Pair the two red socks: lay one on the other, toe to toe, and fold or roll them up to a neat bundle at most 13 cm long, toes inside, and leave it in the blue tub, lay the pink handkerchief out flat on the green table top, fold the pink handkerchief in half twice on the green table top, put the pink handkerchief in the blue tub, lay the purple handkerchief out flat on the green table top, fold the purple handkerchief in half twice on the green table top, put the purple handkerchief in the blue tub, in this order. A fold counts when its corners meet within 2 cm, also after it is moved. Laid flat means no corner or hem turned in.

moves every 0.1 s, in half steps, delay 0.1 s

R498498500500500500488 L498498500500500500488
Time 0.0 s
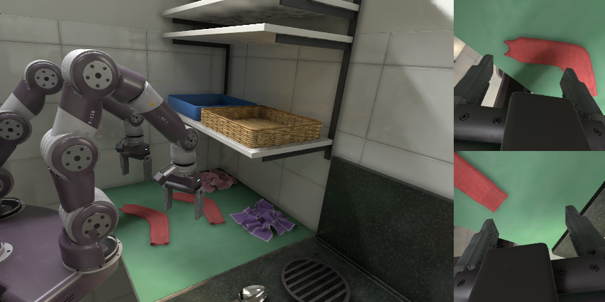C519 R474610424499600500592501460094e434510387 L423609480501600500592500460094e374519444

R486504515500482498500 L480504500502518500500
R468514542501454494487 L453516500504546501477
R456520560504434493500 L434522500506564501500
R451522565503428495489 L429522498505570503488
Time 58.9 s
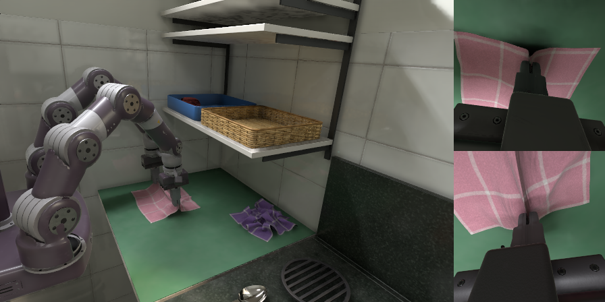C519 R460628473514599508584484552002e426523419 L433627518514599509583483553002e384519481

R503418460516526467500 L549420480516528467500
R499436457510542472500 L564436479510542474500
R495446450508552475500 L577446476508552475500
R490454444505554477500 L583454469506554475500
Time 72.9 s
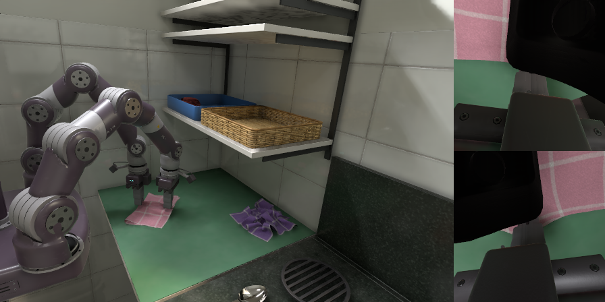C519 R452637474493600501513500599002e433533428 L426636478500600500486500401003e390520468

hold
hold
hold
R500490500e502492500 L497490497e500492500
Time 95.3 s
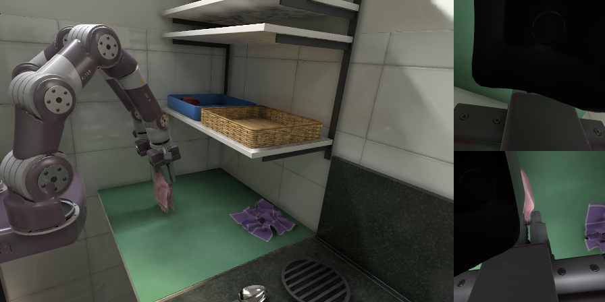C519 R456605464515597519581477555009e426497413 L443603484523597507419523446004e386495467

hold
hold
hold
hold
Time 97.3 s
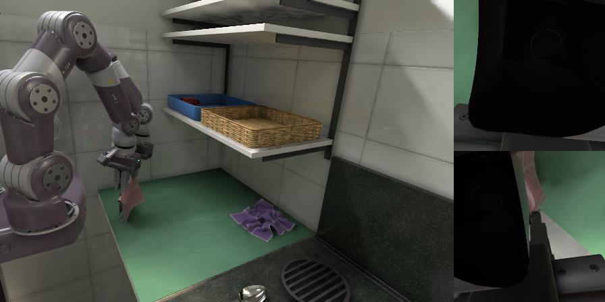C519 R422608447484598509598517487009e418493407 L425607471481598495403482514004e393497465

R543550493500502498500 L543550493501500496500
R551554491501500496500 L551554493
R556554490 L555554492499500496500
R557554490501500496500 L557554492499500496500
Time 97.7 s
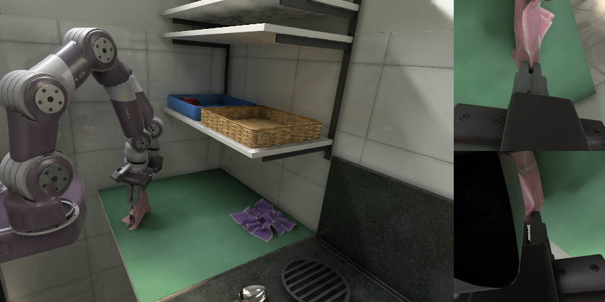C519 R432620445484598509598517486009e426501413 L435619469482598495402483514004e405507466

R557554490 L557554492499500494500
R556552490499500494500 L557552490
R556548490500500492500 L557548490499498494500
R557542490500500492500 L557542490500498492500
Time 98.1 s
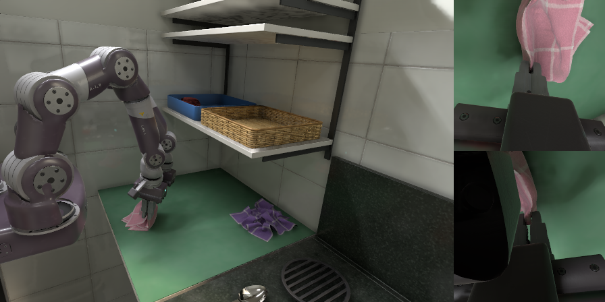C519 R445631444487599509598514486009e436510417 L448630468485599495402486514004e415518466

R557538490498500491500 L557538490500500490500
R557536490498500491500 L559534491500500490500
R557528490498500489500 L557528492498500489500
R551518491498500489507 L553518493498500489512
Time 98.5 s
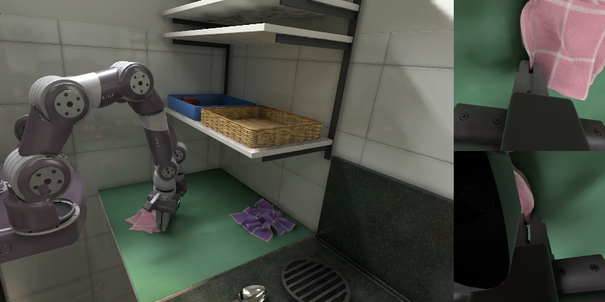C519 R457639442492599508599509486009e444517419 L460638466490599494401491514004e422527465

R536506494500500490500 L538508494498500489500
R521500497500500490518 L523498497498500489516
R515496499498500489500 L515494497500500490500
R515496497 L515496497500500492500
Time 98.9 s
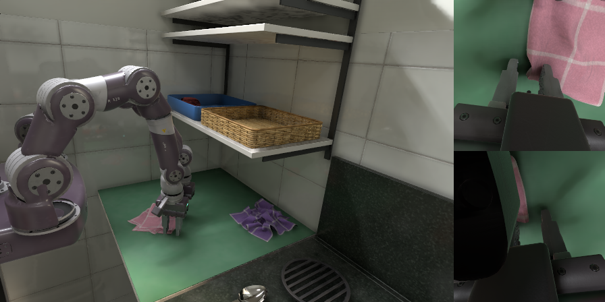C519 R463640441499600507599502486032e447517419 L466639465497600494401498514032e423529464

R524494495499500496500 L525494497
R532488493 L533488497
R526472495 L525472497
R513456499500498500497 L506458499500496498500
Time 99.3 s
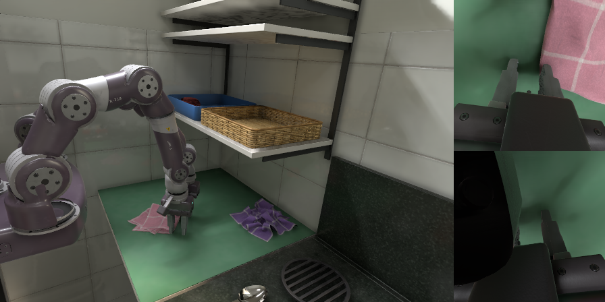C519 R469637440501600507599500487032e448516417 L472636464499600493401500514032e424530464

R502456502500478500500 L474458508500476498500
R499468506498456498500 L447468519500454500500
R498480510498440498500 L428478527500438500500
R499484514500430500500 L419484531500430500500
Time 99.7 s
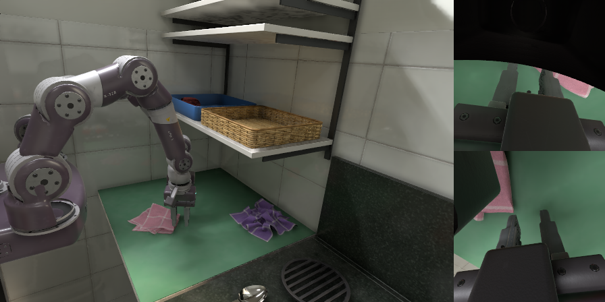C519 R470630441500600507599499514029e446512415 L463629468502600493401501485032e417520466

R500486518500426500500 L415488530500426502500
R497488522500426500504 L419488525500426502500
R493492531500426500500 L430492511500426502500
R490496543500426500503 L445494498502426500505
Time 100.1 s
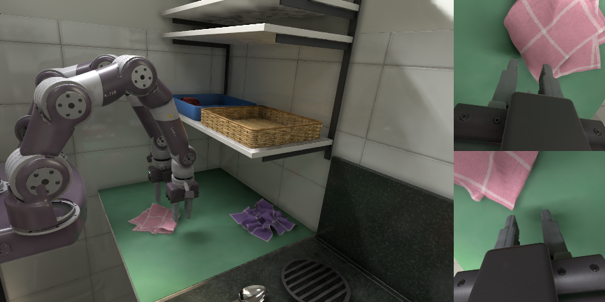C519 R469628446495600506577500564033e445512417 L447627473505600494423500436032e408511469

R488498553500426500500 L458496487502426502500
R487498561500426500504 L464498480500426502503
R486498562500426498500 L464500478500426502500
R487498559500432498500 L466498478500430500500
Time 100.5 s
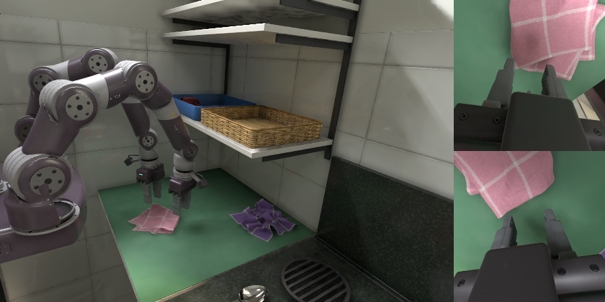C519 R467628459493600502532500595040e444516424 L439627469507600498467500405040e404508466

R490498535500458500500 L479498485500456500500
R495498513
L498500498
hold
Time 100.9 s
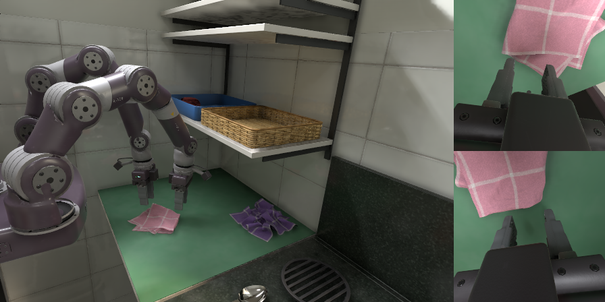C519 R466628464493600501514500599040e443518427 L437627468507600499486500401040e403507464

hold
hold
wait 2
L500500500
hold
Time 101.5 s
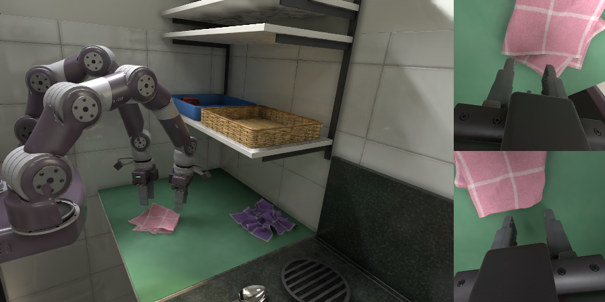C519 R466628464493600501514500599040e443518427 L437627468507600499486500401040e403507464

L498498500
hold
R497498487500516500494 L501498506500516500494
R493498466500546500500 L508498520500548500500
R490496451502570500494 L512498529500570500493
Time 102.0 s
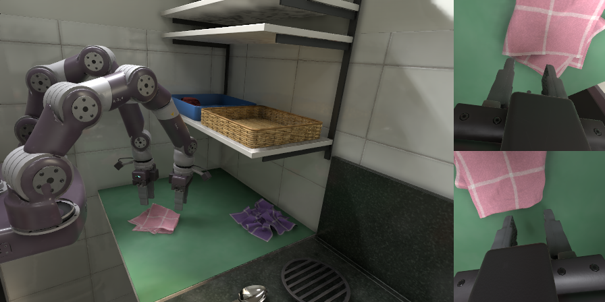C519 R465628462493600501523500597034e443516425 L437627469507600498477500403034e403507466

R490496444502578500500 L516496530500578500500
R487498448500578500496 L519498527500578500493
R486500452498578500500 L524500520500574500500
R484502460496578499500 L532502511502566500492
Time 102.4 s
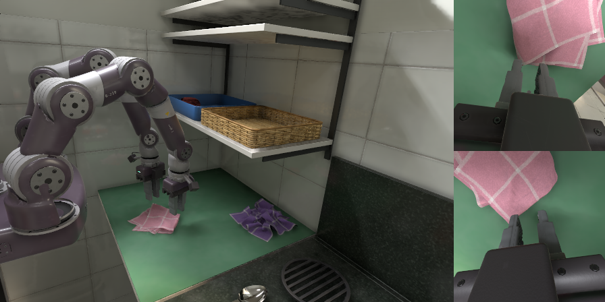C519 R463628451495600506572500570024e442511419 L441627475504600495429499430022e405510470

R481504465494578499500 L543504501506558501500
R476506468494578499504 L549506492506554499494
R476506470494578499500 L553506485506550501500
R471508475494578501500 L553508481504552501495
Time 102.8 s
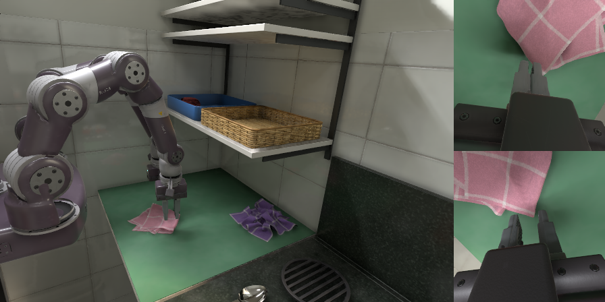C519 R460629443499600504598500519028e439509417 L451628475501600497406500466005e411515469

R465512482493578503500 L548512476502556500500
R457516488492578507500 L541516472498562502500
R447520498492578508500 L534522467491568502500
R454516502494562509500 L523520468489556502500
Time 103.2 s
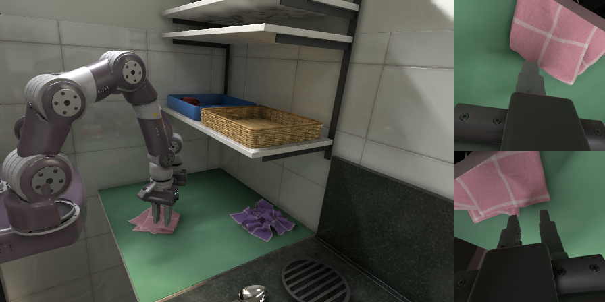C519 R452632440497600499593502463028e437511420 L461631470498600497400498508000e418522466

R475508501497532505500 L510510484494528501500
hold
hold
hold
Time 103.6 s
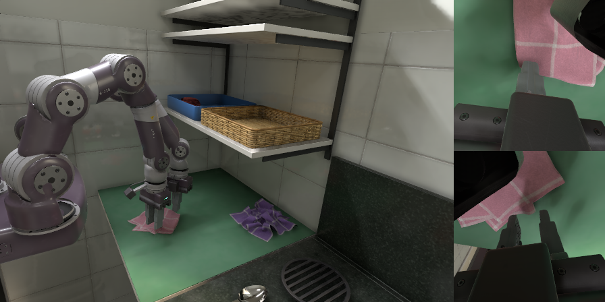C519 R448634440494600497583504444028e437511421 L463633467496600494404498527000e420524465

hold
hold
R500500502
hold
hold
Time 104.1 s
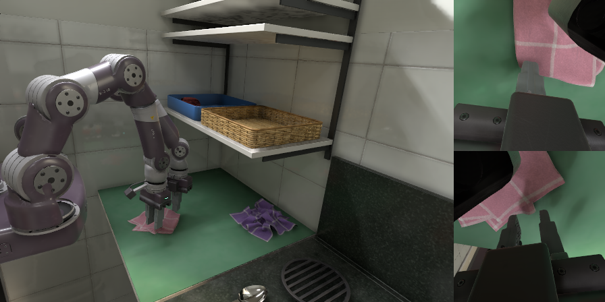C519 R448634440494600497583504444028e437512421 L463633467496600494404498527000e420524465

hold
R497508493499500496500 L500514500
R498518489 L503528503
R498522491498500498500 L503528503
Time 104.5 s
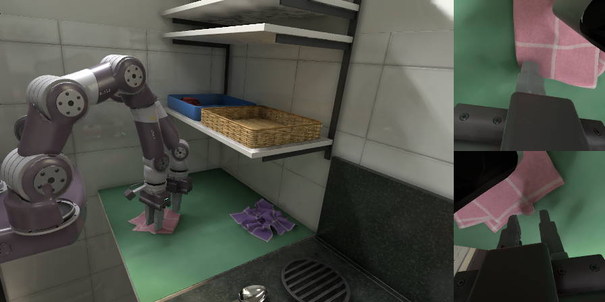C519 R448636439496600497583502444028e437513422 L463636467496600494404498527000e421527465

R497522495498500498500 L502520502
R496520499 L498516500
R498518500 L496512499
R496510501
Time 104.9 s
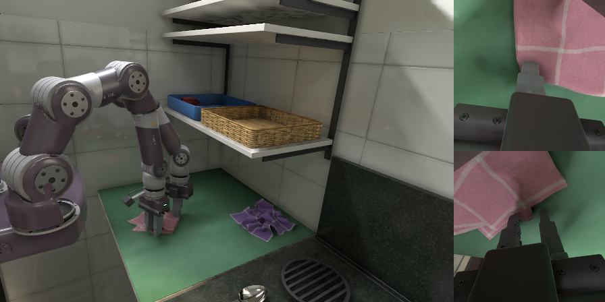C519 R447641439497600496583501444028e438517425 L464640467496600494404498527000e422529466

R491504504500500500492 L498502500
R489500506
R488498508500500500489
R488498508
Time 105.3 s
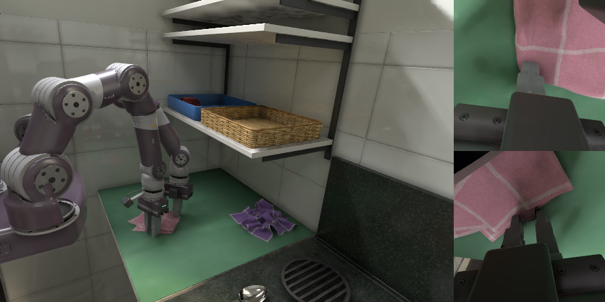C519 R446641440497600496583501444010e437517426 L464640467496600494404498527000e422529466

R489500506500500500495
R491500502500500500495
R496498499
R498496500
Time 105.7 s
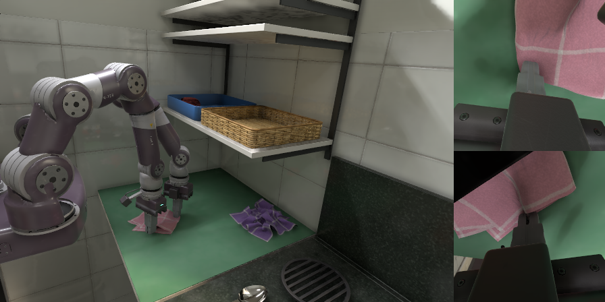C519 R445641441497600496583501445002e436517426 L464640467496600494404498527000e422529466

R498496500
R498494500
R498494500
R498494500
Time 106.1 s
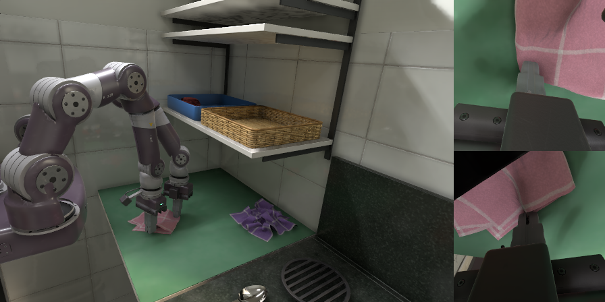C519 R444640441497600496583501445002e436516426 L464640467496600494404498527000e422529466

hold
hold
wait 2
R510500492500488500500
R520500484500478500500
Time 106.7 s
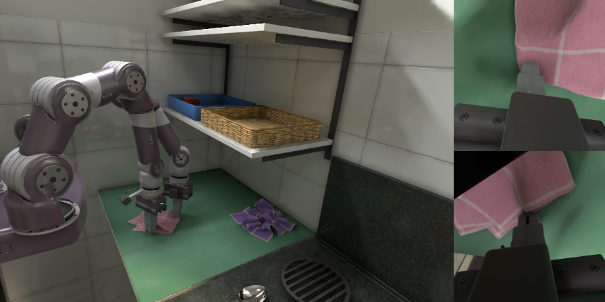C519 R445640441497600496584501445002e436516425 L464640467496600494404498527000e422529466

R527498481500474500500
R526498483500474500500
R526498483500474500500
R526498485498474498500
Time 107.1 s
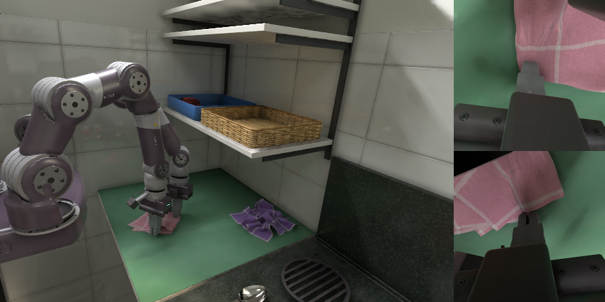C519 R450640438497600496593501462002e440516423 L464640467496600494404498527000e422529466

R528498486498474498500
R525498487500476500500
R516498491500486500500
hold
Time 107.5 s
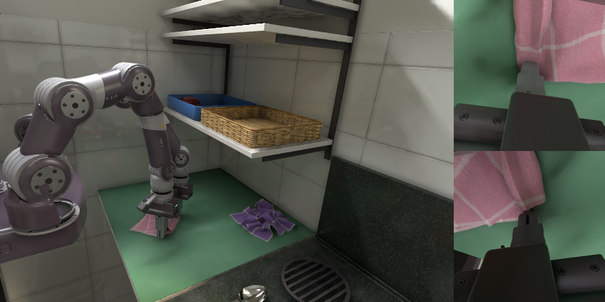C519 R456640435498600496598501479002e444516421 L464640467496600494404498527000e422529466

hold
hold
R505500497498500500512
R509500496498500500526
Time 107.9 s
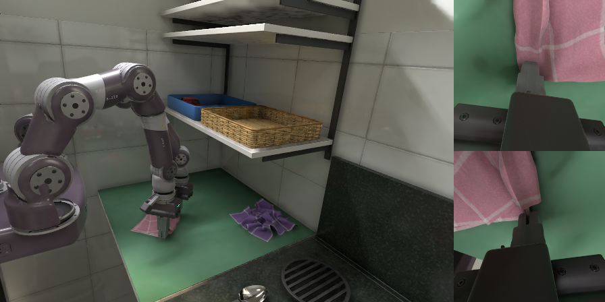C519 R457640435498600496598501480002e444516421 L464640467496600494404498527000e422529466

R513498495
R513494497 L498498500
R508476500 L498480500
R500458502500498500493 L498462502
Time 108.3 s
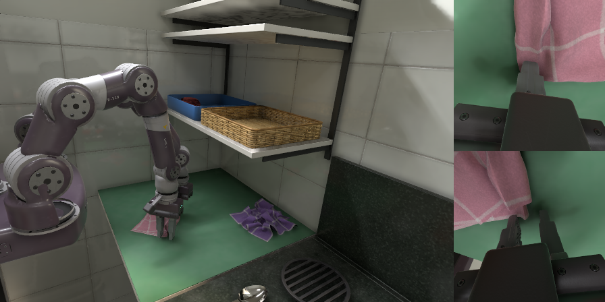C519 R460639434498600495598501480028e445515419 L464640467496600494404498527000e422528466

R486458509500490500500 L490456506502498498500
R472472516500480500483 L480462514504494499500
R459490526498468500500 L472470523505488497500
R452502532498460500491 L467476529507484497500
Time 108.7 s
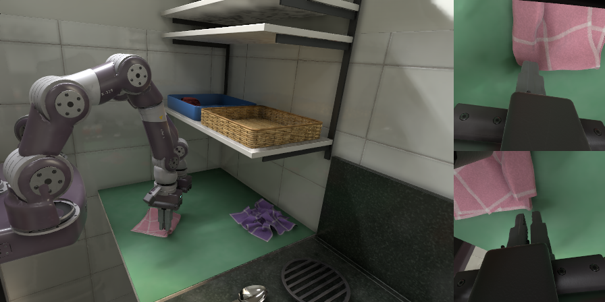C519 R456632437499600495599501490009e439511420 L461632469498600496403499524000e417521466

R450510530498460500500 L462480531507486497500
R457516525498468500500 L465480529505488497500
R471526518500480502500 L467486528
R485532511 L472492523502498500500
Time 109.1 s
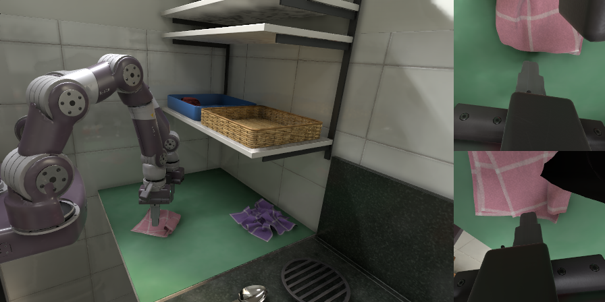C519 R447635443501600493599500516000e434514426 L454628476501600499401501514000e412515469

R495526505 L483496513
R500516502
R498510498 L498498500
R496508499500502498500
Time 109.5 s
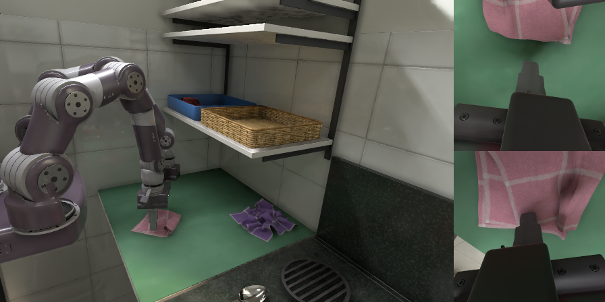C519 R446640444500600493598501518000e435517428 L451627478500600500401500514000e411514470

R487506501500512498500 L498498500
R477502503500522500500
R472498504500526500500
R470500506502526500500
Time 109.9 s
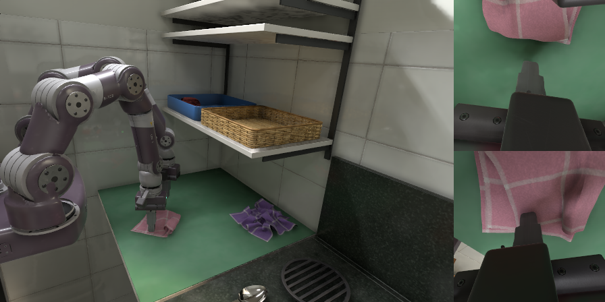C519 R443641444500600493600501507000e433518429 L451627478500600500401500514000e411514470

R470500508502526500500
R472500508500526502500
R472500508500526502500
R474496508500524500500
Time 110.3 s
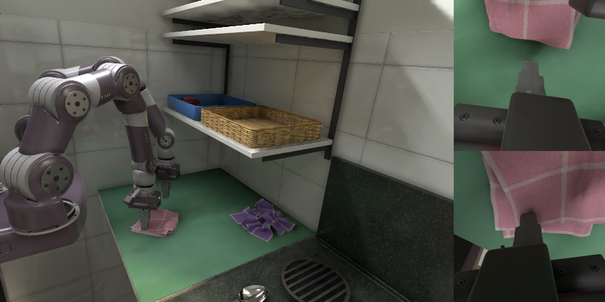C519 R437641446498600493599501488000e429518431 L451627478500600500401500514000e411514470

R485482505
R502466498502504500510
R529462490504496499500
R551468481507492497510
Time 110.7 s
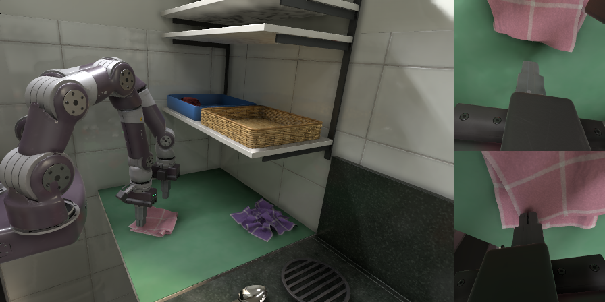C519 R436637447498600494598501480010e429513427 L451627478500600500401500514000e411514470

R564472479509490498500
R562474481509492498500
R538484486
R513494495500498498500
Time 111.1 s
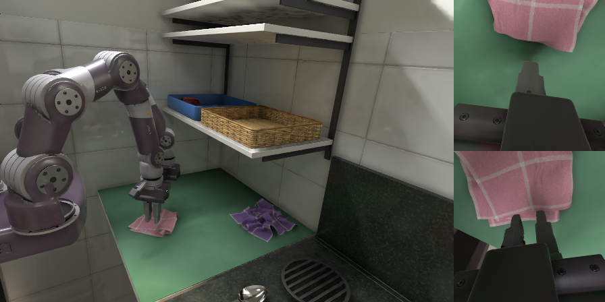C519 R448631443499600500599501485020e435509420 L451627478500600500401500514000e411514470

hold
R498498500
R496500499500504500513
R484510497501522504500
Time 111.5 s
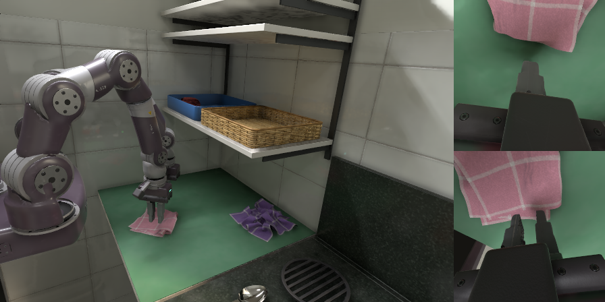C519 R449631443500600500599500486020e435509420 L451627478500600500401500514000e411514470

R470522495502542511525
R462528496501552513500
R464528496501552513504e509520514 Le498500500
R474526496502538511500
